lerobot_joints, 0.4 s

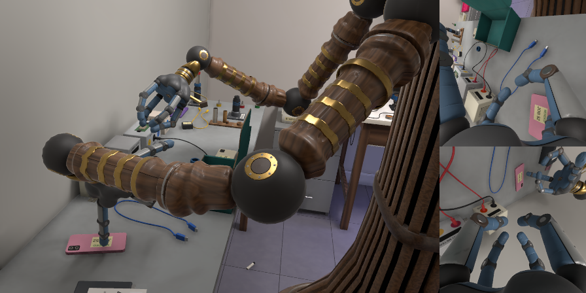R joints 51 27 -66 110 58 -72 -12, 706 -27 1027, 37 72 -58, 56 32 76, 35, tips 0 -28 179, 27 0 179, 0 27 179, -27 0 179. L joints 57 58 -88 78 106 -87 -14, 642 228 932, -27 -68 -68, -87 48 -14, 19, tips 0 20 163, 146 0 157, 0 -19 163, -146 0 158. Torso joints 441. Base. Camera 329 1040 1465, 13 -90 -42, -98 -17 5
{"right_j1.pos": 50.6, "right_j2.pos": 27.1, "right_j3.pos": -65.7, "right_j4.pos": 110.1, "right_j5.pos": 57.9, "right_j6.pos": -72.4, "right_j7.pos": -11.8, "right_grip.pos": 18, "right_thumb_x.pos": 0.0, "right_thumb_y.pos": -27.6, "right_thumb_z.pos": 179.3, "right_index_x.pos": 27.3, "right_index_y.pos": 0.2, "right_index_z.pos": 179.2, "right_middle_x.pos": -0.2, "right_middle_y.pos": 27.5, "right_middle_z.pos": 179.0, "right_ring_x.pos": -26.9, "right_ring_y.pos": 0.2, "right_ring_z.pos": 179.4, "left_j1.pos": 57.3, "left_j2.pos": 58.1, "left_j3.pos": -88.2, "left_j4.pos": 78.3, "left_j5.pos": 105.6, "left_j6.pos": -86.7, "left_j7.pos": -14.2, "left_grip.pos": 10, "left_thumb_x.pos": 0.0, "left_thumb_y.pos": 19.5, "left_thumb_z.pos": 162.8, "left_index_x.pos": 145.9, "left_index_y.pos": -0.2, "left_index_z.pos": 157.2, "left_middle_x.pos": -0.4, "left_middle_y.pos": -19.4, "left_middle_z.pos": 163.0, "left_ring_x.pos": -145.7, "left_ring_y.pos": 0.1, "left_ring_z.pos": 157.9, "t1.pos": 440.5, "forward.pos": 0.0, "left.pos": 0.0, "turn_left.pos": 0.0}

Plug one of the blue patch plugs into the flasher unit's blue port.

{"right_j1.pos": 50.5, "right_j2.pos": 27.1, "right_j3.pos": -65.7, "right_j4.pos": 110.0, "right_j5.pos": 57.9, "right_j6.pos": -72.4, "right_j7.pos": -11.8, "right_grip.pos": 18, "right_thumb_x.pos": 0.0, "right_thumb_y.pos": -27.7, "right_thumb_z.pos": 179.3, "right_index_x.pos": 27.7, "right_index_y.pos": 0.2, "right_index_z.pos": 179.2, "right_middle_x.pos": -0.2, "right_middle_y.pos": 27.7, "right_middle_z.pos": 179.0, "right_ring_x.pos": -27.0, "right_ring_y.pos": -0.4, "right_ring_z.pos": 179.6, "left_j1.pos": 60.4, "left_j2.pos": 61.4, "left_j3.pos": -96.0, "left_j4.pos": 89.8, "left_j5.pos": 97.2, "left_j6.pos": -82.2, "left_j7.pos": 27.6, "left_grip.pos": 10, "left_thumb_x.pos": 0.0, "left_thumb_y.pos": 18.9, "left_thumb_z.pos": 162.8, "left_index_x.pos": 146.0, "left_index_y.pos": -0.2, "left_index_z.pos": 157.2, "left_middle_x.pos": -0.4, "left_middle_y.pos": -18.6, "left_middle_z.pos": 162.9, "left_ring_x.pos": -145.7, "left_ring_y.pos": 0.1, "left_ring_z.pos": 158.0, "t1.pos": 441.0, "forward.pos": 0.2, "left.pos": 0.0, "turn_left.pos": 0.0}
